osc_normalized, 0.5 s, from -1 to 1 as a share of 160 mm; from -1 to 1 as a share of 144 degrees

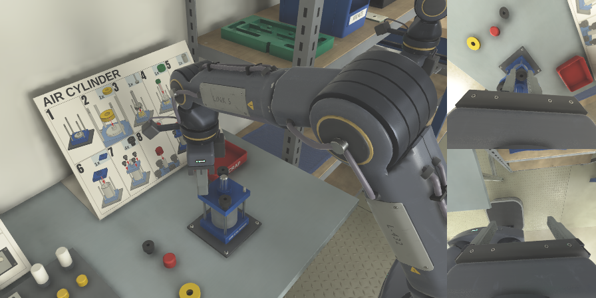R 329 -235 207, 0 0 -100, 0 -100 0, 110. L 532 224 138, 0 0 -100, 72 -70 0, 24. Base. Camera 141 588 650, 53 -58 -62, -74 -67 -1

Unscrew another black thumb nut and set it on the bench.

[0.000, 0.000, 0.000, 0.000, 0.000, 0.000, -1.00, -0.004, 0.003, 0.008, 0.000, -0.001, 0.445, 0.99, 0.000, 0.000, 0.000]
